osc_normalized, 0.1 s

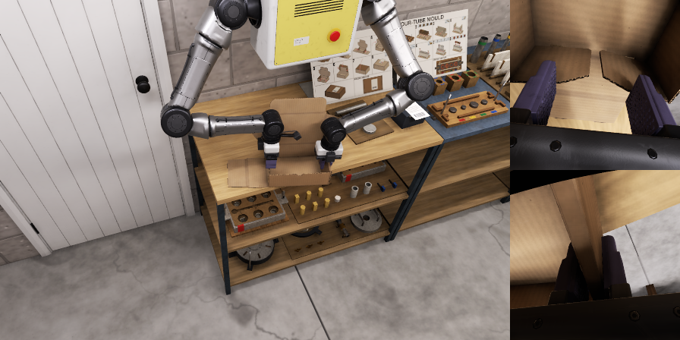R -185 -68 45, 0 2 -100, -28 -96 -2, 16. L -118 139 83, -1 0 -100, -96 29 1, 70. Base. Camera -1050 547 1153, 62 -23 -75, -34 -94 1

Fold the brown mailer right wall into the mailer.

[0.000, -0.002, -0.016, 0.000, 0.000, 0.000, 0.83, 0.000, 0.000, 0.000, 0.000, 0.000, 0.000, -0.53, 0.000, 0.000, 0.000]
